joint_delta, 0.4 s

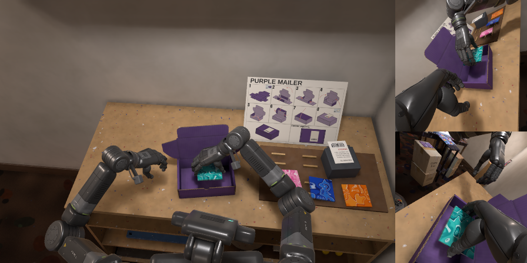R joints 65 18 -47 80 82 -86 -43, 506 -14 115, 0 3 -100, -4 100 3, 95, tips 15 -11 124, 21 99 125, 4 100 126, -12 100 121, -28 93 108. L joints 56 49 -35 110 79 -78 -7, 479 185 172, 6 -7 -100, -60 80 -9, 37, tips 15 -21 125, 21 -72 125, 4 -73 125, -12 -73 122, -28 -75 109. Torso joints 275. Base. Camera -202 -14 1241, 63 3 -77, -1 -100 -5

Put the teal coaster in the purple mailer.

R456478479452467552448485t499518504i500489502m500495500r500498500l500500500 L500500500500500500501499t500500500i500500500m500500500r500500500 B500500500
